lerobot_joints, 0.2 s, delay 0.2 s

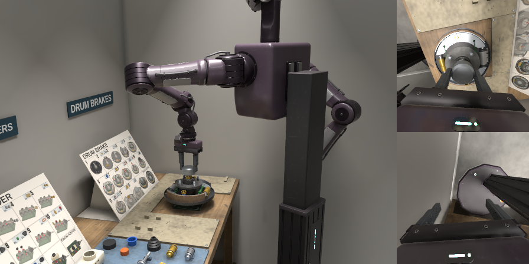R joints -56 1 1 92 0 -35 135, 26 -233 727, 0 -1 -100, -71 71 -1, 110. L joints 88 53 -118 129 -67 -20 -94, 306 195 1013, 0 1 -100, 97 24 1, 54. Torso joints 923. Base. Camera -675 1167 1502, 67 -70 -24, -73 -68 -2
{"right_j1.pos": -56.1, "right_j2.pos": 0.6, "right_j3.pos": 0.5, "right_j4.pos": 91.6, "right_j5.pos": -0.3, "right_j6.pos": -35.5, "right_j7.pos": 135.5, "right_grip.pos": 100, "left_j1.pos": 87.8, "left_j2.pos": 53.1, "left_j3.pos": -118.3, "left_j4.pos": 128.6, "left_j5.pos": -66.7, "left_j6.pos": -19.7, "left_j7.pos": -94.4, "left_grip.pos": 49, "t1.pos": 923.3, "forward.pos": 0.0, "left.pos": 0.0, "turn_left.pos": 0.0}

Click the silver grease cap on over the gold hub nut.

{"right_j1.pos": -56.1, "right_j2.pos": 0.6, "right_j3.pos": 0.5, "right_j4.pos": 91.7, "right_j5.pos": -0.3, "right_j6.pos": -35.5, "right_j7.pos": 135.5, "right_grip.pos": 100, "left_j1.pos": 86.4, "left_j2.pos": 52.5, "left_j3.pos": -119.9, "left_j4.pos": 126.3, "left_j5.pos": -64.2, "left_j6.pos": -20.4, "left_j7.pos": -96.6, "left_grip.pos": 40, "t1.pos": 923.2, "forward.pos": -0.1, "left.pos": 0.0, "turn_left.pos": 0.0}
